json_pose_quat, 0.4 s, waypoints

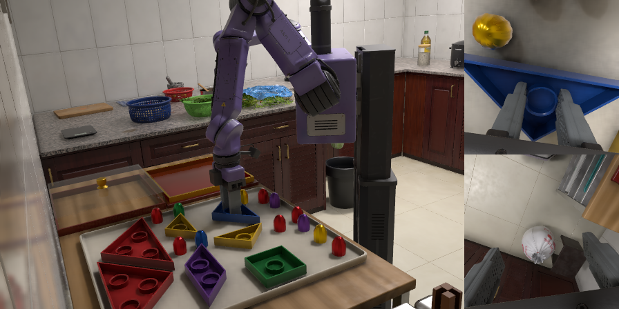R 400 -245 200, 0 0 -100, 36 93 0, 94. L 297 391 27, 0 0 -100, -57 82 0, 37. Base. Camera 94 1388 502, 18 -93 -31, -98 -16 -8
{"right": {"position": [0.400, -0.245, 0.200], "rotation": [0.000, 0.185, 0.983, 0.001], "gripper": 0.094}, "left": {"position": [0.297, 0.391, 0.027], "rotation": [0.001, 0.301, -0.954, 0.001], "gripper": 0.037}, "base": [0.000, 0.000, 0.000]}

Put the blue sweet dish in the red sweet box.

{"left": {"position": [0.349, 0.338, 0.062], "rotation": [0.002, 0.230, -0.973, 0.001], "gripper": 0.029}}
